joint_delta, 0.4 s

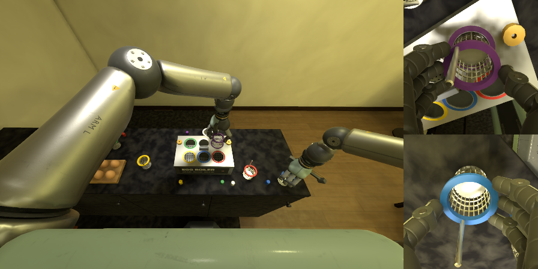R joints 94 77 -124 111 -62 -10 -13, 387 -440 948, 0 -1 -100, -70 71 0, 60, tips 0 -41 145, 23 31 147, 0 37 146, -23 27 147. L joints 104 -12 -124 67 -61 26 -132, 557 -88 1055, -1 1 -100, -56 -83 0, 61, tips 0 40 145, 23 -30 147, 0 -38 147, -23 -30 147. Torso joints 889. Base. Head 0 52. Camera 131 -4 1613, 62 0 -79, 0 -100 0

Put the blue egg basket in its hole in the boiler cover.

R501501500501499500500485t500510499i500494499m500497500r500494499 L455489481475518474495501t500501500i500499500m500499500r500499500 B500500500 E500500
